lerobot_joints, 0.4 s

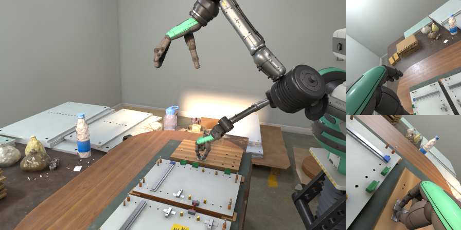R joints 52 59 -77 97 31 -53 68, 518 -291 228, 1 -1 -100, 98 -19 1, 1, tips 15 35 124, 16 58 126, 7 44 66, -10 41 58, -21 41 53. L joints 108 14 -49 50 52 -103 25, 598 142 768, 0 0 -100, -100 0 0, 96, tips 15 12 123, 21 -106 124, 4 -106 125, -13 -107 122, -28 -104 102. Torso joints 409. Base. Camera 484 937 884, 15 -93 -33, -99 -16 2
{"right_j1.pos": 52.3, "right_j2.pos": 59.2, "right_j3.pos": -77.3, "right_j4.pos": 97.2, "right_j5.pos": 31.3, "right_j6.pos": -52.7, "right_j7.pos": 67.6, "right_grip.pos": 1, "right_thumb_x.pos": 14.9, "right_thumb_y.pos": 34.8, "right_thumb_z.pos": 124.3, "right_index_x.pos": 16.4, "right_index_y.pos": 58.4, "right_index_z.pos": 125.6, "right_middle_x.pos": 6.6, "right_middle_y.pos": 44.0, "right_middle_z.pos": 65.8, "right_ring_x.pos": -9.8, "right_ring_y.pos": 40.5, "right_ring_z.pos": 58.0, "right_little_x.pos": -21.3, "right_little_y.pos": 40.6, "right_little_z.pos": 53.0, "left_j1.pos": 107.7, "left_j2.pos": 14.4, "left_j3.pos": -49.3, "left_j4.pos": 50.5, "left_j5.pos": 51.9, "left_j6.pos": -102.6, "left_j7.pos": 24.8, "left_grip.pos": 100, "left_thumb_x.pos": 15.1, "left_thumb_y.pos": 12.0, "left_thumb_z.pos": 123.1, "left_index_x.pos": 21.1, "left_index_y.pos": -105.7, "left_index_z.pos": 124.2, "left_middle_x.pos": 4.0, "left_middle_y.pos": -106.2, "left_middle_z.pos": 125.3, "left_ring_x.pos": -12.5, "left_ring_y.pos": -106.9, "left_ring_z.pos": 121.5, "left_little_x.pos": -28.1, "left_little_y.pos": -104.4, "left_little_z.pos": 102.2, "t1.pos": 408.8, "forward.pos": 0.0, "left.pos": 0.0, "turn_left.pos": 0.0}

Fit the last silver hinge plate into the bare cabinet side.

{"right_j1.pos": 55.2, "right_j2.pos": 61.2, "right_j3.pos": -74.9, "right_j4.pos": 103.4, "right_j5.pos": 34.9, "right_j6.pos": -59.0, "right_j7.pos": 66.2, "right_grip.pos": 0, "right_thumb_x.pos": 16.1, "right_thumb_y.pos": 49.9, "right_thumb_z.pos": 119.4, "right_index_x.pos": 18.5, "right_index_y.pos": 43.5, "right_index_z.pos": 120.2, "right_middle_x.pos": 6.6, "right_middle_y.pos": 45.0, "right_middle_z.pos": 62.7, "right_ring_x.pos": -10.4, "right_ring_y.pos": 41.1, "right_ring_z.pos": 57.1, "right_little_x.pos": -21.2, "right_little_y.pos": 41.3, "right_little_z.pos": 51.3, "left_j1.pos": 107.7, "left_j2.pos": 14.4, "left_j3.pos": -49.3, "left_j4.pos": 50.5, "left_j5.pos": 51.9, "left_j6.pos": -102.7, "left_j7.pos": 24.8, "left_grip.pos": 100, "left_thumb_x.pos": 15.1, "left_thumb_y.pos": 12.0, "left_thumb_z.pos": 123.1, "left_index_x.pos": 21.1, "left_index_y.pos": -105.7, "left_index_z.pos": 124.2, "left_middle_x.pos": 4.0, "left_middle_y.pos": -106.2, "left_middle_z.pos": 125.3, "left_ring_x.pos": -12.5, "left_ring_y.pos": -106.9, "left_ring_z.pos": 121.5, "left_little_x.pos": -28.1, "left_little_y.pos": -104.4, "left_little_z.pos": 102.2, "t1.pos": 408.9, "forward.pos": 0.0, "left.pos": -0.1, "turn_left.pos": 0.0}
